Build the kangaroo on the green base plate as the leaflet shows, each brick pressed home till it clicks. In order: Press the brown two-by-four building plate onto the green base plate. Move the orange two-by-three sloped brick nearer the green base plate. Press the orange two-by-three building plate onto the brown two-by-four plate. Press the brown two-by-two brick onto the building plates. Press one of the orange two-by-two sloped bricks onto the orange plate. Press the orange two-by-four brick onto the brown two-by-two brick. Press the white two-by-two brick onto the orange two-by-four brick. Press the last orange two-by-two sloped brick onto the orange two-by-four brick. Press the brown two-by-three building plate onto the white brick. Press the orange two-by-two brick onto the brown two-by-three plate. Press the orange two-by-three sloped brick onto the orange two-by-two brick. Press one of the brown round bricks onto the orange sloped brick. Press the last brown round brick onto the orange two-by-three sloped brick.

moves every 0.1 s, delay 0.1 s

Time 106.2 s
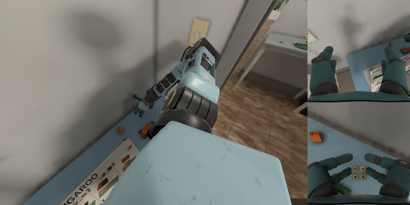C551 R478665364448585509516499599021t519481609i519519609m481522611r481478611e548554349 L395574212463558573589499546111t519566631i519434631m481434631r481566631e443608144 E433550

R516488470499470500500m500494497r500504498e484469503
R517491467499467500500m500494497r500505498e478471504
R519492463499463500500m500494497r500505497
R521494460499459500500m500493497r500506497
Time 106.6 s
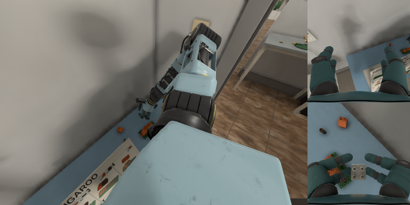C551 R484661353448585489478499597022t519481609i519519609m481521611r481477611e543545350 L394574212463558573588499547111t519566631i519434631m481434631r481566631e443608144 E433550

R522497460499458500500m500493496
R521503463499462499500r500507496
R518509468499468499500r500508496
R513514477499479499500
